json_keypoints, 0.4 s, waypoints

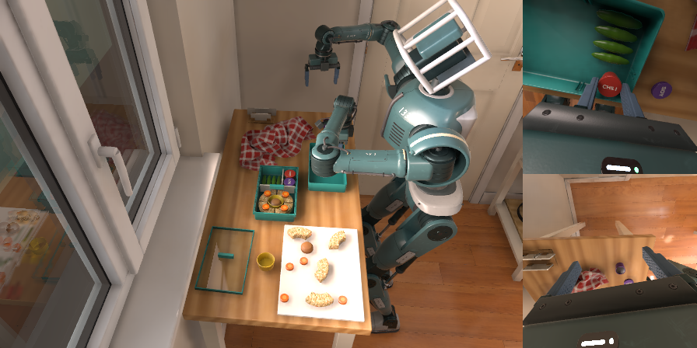R 359 -402 153, 0 -1 -100, -98 -19 1, 110. L 288 -96 43, 1 0 -100, -1 -100 0, 40. Base. Camera 438 1136 1099, 9 -71 -70, -100 -10 -3
{"right": {"points": [359.1, -400.7, 273.2, 422.3, -389.5, 152.7, 294.7, -414.4, 153.6]}, "left": {"points": [287.5, -96.6, 162.8, 287.9, -126.4, 42.8, 288.2, -66.3, 42.9]}, "base": [0.0, 0.0, 0.000]}

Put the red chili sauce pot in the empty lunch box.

{"right": {"points": [359.2, -399.5, 273.3, 422.4, -388.3, 152.8, 294.8, -413.2, 153.7]}, "left": {"points": [287.5, -96.6, 160.8, 287.9, -133.9, 40.8, 288.3, -58.8, 40.9]}, "base": [-0.6, -0.1, 0.000]}
